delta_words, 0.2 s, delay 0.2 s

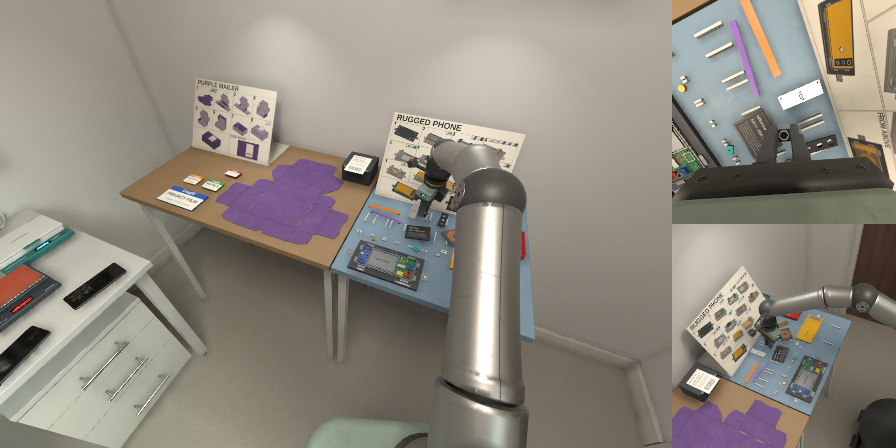R 288 628 696, -3 100 7, 67 -3 74, 17. Base. Camera 690, 0 70 71, 100 0 0

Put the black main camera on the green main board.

R left 30 up 3 near 79 tipaway 9 cw 32 tipleft 7 close 8 B500500500
